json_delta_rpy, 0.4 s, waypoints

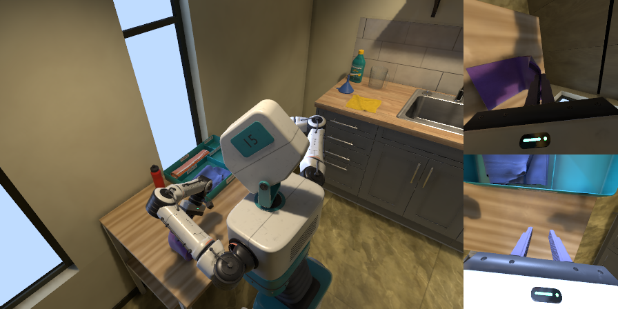R 443 -364 143, 0 6 -100, 0 -100 -6, 44. L 421 175 115, -3 74 -67, -3 67 74, 5. Base. Camera -289 524 1132, 55 -56 -62, -75 -66 -7

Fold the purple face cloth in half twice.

{"right": {"position": {"x": 0.0, "y": -0.3, "z": -0.2}}, "left": {"position": {"x": 2.5, "y": -33.7, "z": -8.8}, "rotation": {"roll": -0.3, "pitch": 0.1, "yaw": 0.1}, "grip": 0.00}}
